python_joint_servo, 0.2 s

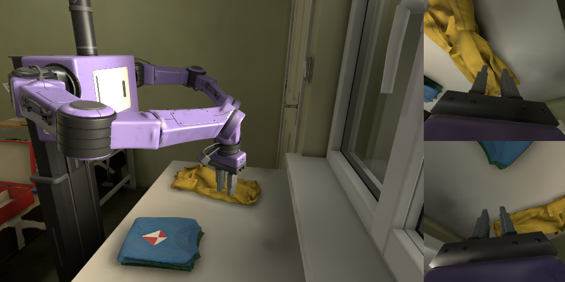R joints 82 37 89 92 -64 -95 19, 526 -121 878, -1 10 -99, -91 42 5, 25. L joints 86 46 78 102 -68 -80 30, 491 138 848, 1 -18 -98, 75 65 -11, 31. Torso joints 744. Base. Camera 614 -786 1258, -18 93 -33, 98 20 1
right.servo_j([1.429, 0.652, 1.547, 1.611, -1.118, -1.665, 0.325])
right.gripper.move(0.025)
left.servo_j([1.493, 0.796, 1.367, 1.784, -1.189, -1.394, 0.521])
left.gripper.move(0.031)
torso.move(0.744)
base.move(0.000, 0.000, 0.000)

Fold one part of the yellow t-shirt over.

right.servo_j([1.395, 0.495, 1.554, 1.441, -1.150, -1.642, 0.146])
left.servo_j([1.469, 0.708, 1.399, 1.633, -1.157, -1.432, 0.268])
